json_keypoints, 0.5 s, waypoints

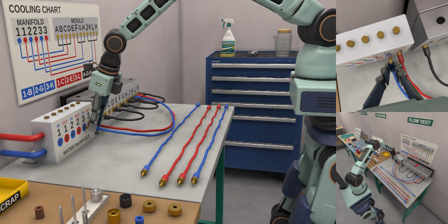R 707 180 74, 34 -1 -94, -1 -100 1, 16. Base. Camera 185 1081 398, 28 -92 -28, -96 -28 -3
{"arm": {"points": [665.3, 181.8, 187.0, 706.7, 198.0, 74.1, 706.5, 162.1, 74.6]}, "base": [0.0, 0.0, 0.000]}

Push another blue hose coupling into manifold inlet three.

{"arm": {"points": [675.7, 181.7, 187.3, 717.3, 190.0, 74.6, 717.2, 170.0, 74.9]}, "base": [-0.1, 0.0, 0.000]}
